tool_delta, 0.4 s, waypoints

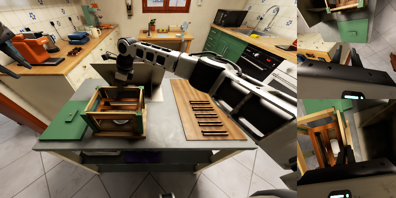R -147 323 397, -34 94 1, 1 0 100, 7. L -364 139 254, -14 93 35, -37 27 -89, 28. Base. Head -5 46. Camera 507, 0 71 70, 100 0 0

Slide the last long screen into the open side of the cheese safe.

R499500503499500500493 L500500500500500500500 E501500
